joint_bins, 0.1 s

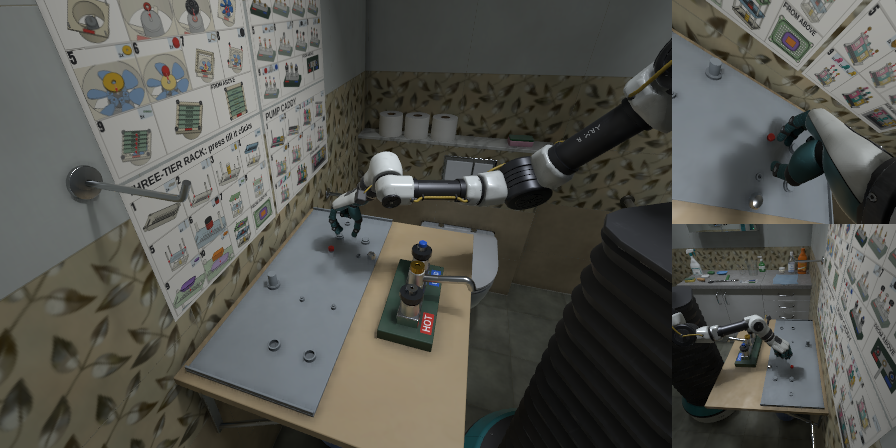R joints 15 32 78 9 -64 37, 494 -517 99, -1 1 -100, 77 -63 -1, 32, tips 15 23 124, 24 70 125, 6 70 125, -10 41 66, -21 39 59. Torso joints 412. Base. Camera 641 253 638, -13 -83 -55, -98 17 -3

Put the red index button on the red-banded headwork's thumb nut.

141 127 104 135 141 108 84 128 128 128 128 128 128 128 128 128 128 128 128 128 128 128 128 128 128 128
